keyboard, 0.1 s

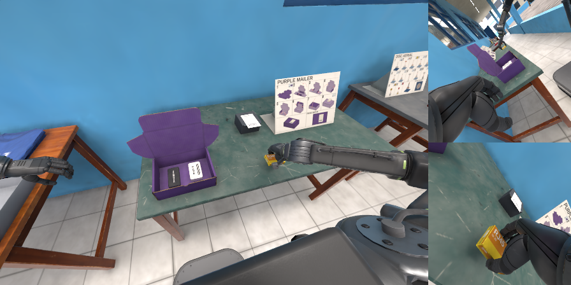R 271 520 374, 21 98 5, -24 0 97, 44, tips 14 13 104, 18 70 106, 3 70 105, -11 70 102, -23 66 91. L -520 443 235, 19 98 8, -89 21 -40, 40, tips 12 -13 104, 18 -66 105, 4 -66 105, -10 -66 102, -23 -68 92. Base. Camera 1374, 0 74 67, 100 0 0

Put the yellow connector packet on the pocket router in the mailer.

R> a12 r6 s1 q3 x15
